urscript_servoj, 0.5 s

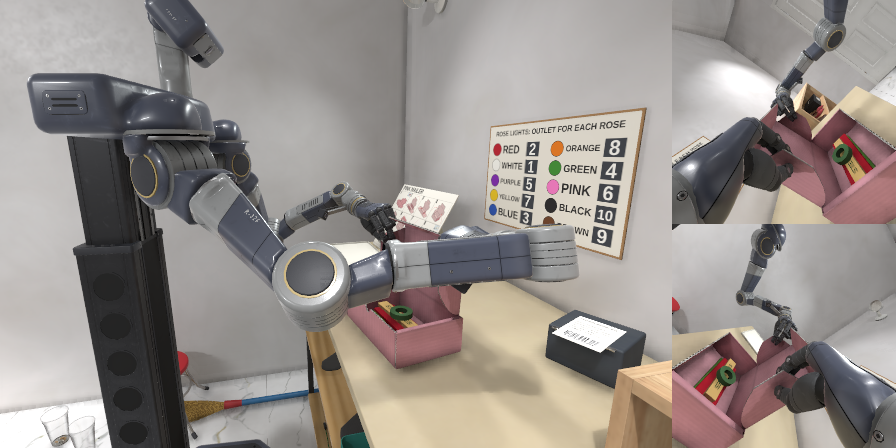R joints 36 65 -51 41 120 -102 -107, 559 -182 183, 11 63 -77, -33 75 57, 0, tips 15 39 124, 25 53 124, 9 54 125, -10 43 56, -22 42 51. L joints 52 38 -64 101 87 -58 -64, 497 43 184, 41 -49 -77, -10 81 -57, 0, tips 13 -37 123, 22 -51 125, 6 -52 126, -10 -42 57, -22 -42 51. Torso joints 566. Base. Camera 275 -779 414, 11 97 -21, 99 -11 -2
servoj([0.6317, 1.1421, -0.8909, 0.7177, 2.0899, -1.7871, -1.8738]) # right
rq_move(255) # right
set_thumb([0.015, 0.039, 0.124]) # right
set_index([0.025, 0.053, 0.124]) # right
set_middle([0.009, 0.054, 0.125]) # right
set_ring([-0.010, 0.043, 0.056]) # right
set_little([-0.022, 0.042, 0.051]) # right
servoj([0.9082, 0.6564, -1.1162, 1.7684, 1.5237, -1.0091, -1.1124]) # left
rq_move(255) # left
set_thumb([0.013, -0.037, 0.123]) # left
set_index([0.022, -0.051, 0.125]) # left
set_middle([0.006, -0.052, 0.126]) # left
set_ring([-0.010, -0.042, 0.057]) # left
set_little([-0.022, -0.042, 0.051]) # left
set_torso([0.566])
set_base([0.000, 0.000, 0.0000])

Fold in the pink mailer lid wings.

servoj([0.6700, 1.0499, -0.8693, 0.8055, 2.1167, -1.7203, -1.7893]) # right
set_thumb([0.021, 0.064, 0.112]) # right
set_index([0.020, 0.039, 0.119]) # right
set_middle([0.005, 0.039, 0.117]) # right
set_ring([-0.010, 0.043, 0.055]) # right
set_little([-0.021, 0.041, 0.051]) # right
servoj([0.9422, 0.5440, -1.1580, 1.7949, 1.4849, -0.9080, -1.1032]) # left
set_thumb([0.020, -0.061, 0.113]) # left
set_index([0.020, -0.037, 0.117]) # left
set_middle([0.004, -0.036, 0.117]) # left
set_ring([-0.010, -0.043, 0.056]) # left
set_little([-0.021, -0.041, 0.052]) # left
set_torso([0.565])
set_base([0.000, 0.000, -0.0001])
